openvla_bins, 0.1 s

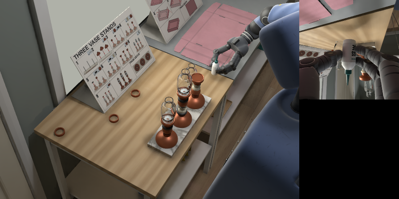R 317 -156 1933, -72 70 3, 55 59 -59, 26, tips 0 -26 176, 15 22 178, -15 23 178. Base. Camera 1399, 1 -67 -74

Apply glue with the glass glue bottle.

122 125 112 101 148 128 19 128 128 128 128 128 128 128 128 128 128 128 128
